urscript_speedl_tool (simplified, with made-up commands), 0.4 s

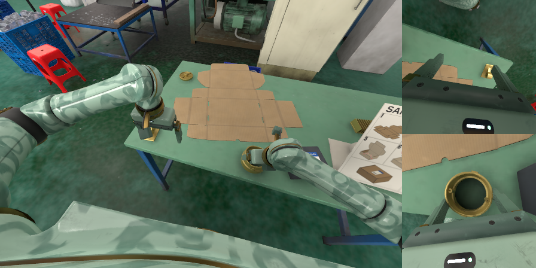R 224 548 275, 0 91 42, 100 1 -1, 97. L -130 420 291, 1 100 1, -98 1 20, 110. Base. Head 11 54. Camera 609, 0 81 58, 100 0 0

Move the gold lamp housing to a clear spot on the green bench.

right: speedl(in_tool([0.083, 0.000, -0.177, -0.01, 0.00, 0.02]), a=5)
right: rq_move(54)
left: speedl(in_tool([0.000, 0.000, 0.000, 0.00, 0.00, 0.00]), a=5)
left: rq_move(0)
set_base([0.000, 0.000, 0.000])
set_head([0.00, 0.00])
